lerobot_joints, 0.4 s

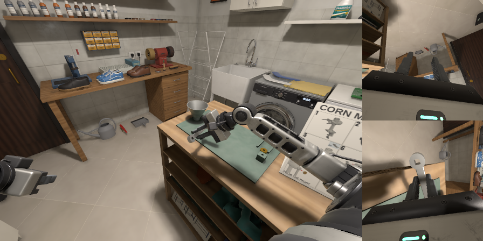R joints 0 57 5 113 71 -61 85, 472 -331 978, 62 37 -69, 67 20 71, 18. L joints 26 3 -7 117 8 -106 -26, 510 178 1007, 60 -10 -79, 51 81 28, 46. Torso joints 459. Base. Head -30 34. Camera 117 -44 1350, 72 -41 -56, -50 -87 0
{"right_j1.pos": 0.1, "right_j2.pos": 56.6, "right_j3.pos": 5.0, "right_j4.pos": 112.8, "right_j5.pos": 71.4, "right_j6.pos": -61.3, "right_j7.pos": 84.6, "right_grip.pos": 16, "left_j1.pos": 26.4, "left_j2.pos": 3.1, "left_j3.pos": -6.7, "left_j4.pos": 117.4, "left_j5.pos": 7.9, "left_j6.pos": -105.6, "left_j7.pos": -26.0, "left_grip.pos": 42, "t1.pos": 458.6, "forward.pos": 0.0, "left.pos": 0.0, "turn_left.pos": 0.0, "pan.pos": -30.1, "tilt.pos": 34.1}

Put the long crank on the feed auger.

{"right_j1.pos": -10.3, "right_j2.pos": 40.4, "right_j3.pos": 12.6, "right_j4.pos": 123.8, "right_j5.pos": 64.3, "right_j6.pos": -52.6, "right_j7.pos": 108.9, "right_grip.pos": 0, "left_j1.pos": 26.4, "left_j2.pos": 3.1, "left_j3.pos": -6.7, "left_j4.pos": 117.5, "left_j5.pos": 7.8, "left_j6.pos": -105.6, "left_j7.pos": -26.0, "left_grip.pos": 42, "t1.pos": 458.7, "forward.pos": 0.1, "left.pos": 0.0, "turn_left.pos": 0.0, "pan.pos": -30.0, "tilt.pos": 34.1}
